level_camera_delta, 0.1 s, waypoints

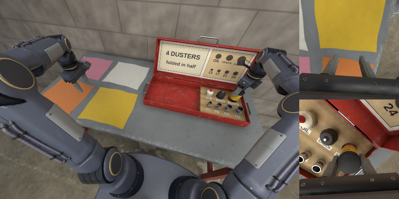R 501 498 434, 0 100 0, 87 0 49, 51. L -352 448 438, 0 100 0, -27 0 -96, 49. Base. Camera 591, 0 79 61, 100 0 0

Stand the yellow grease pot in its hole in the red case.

R500508500500500500496 L500500500500500500500 B500500500
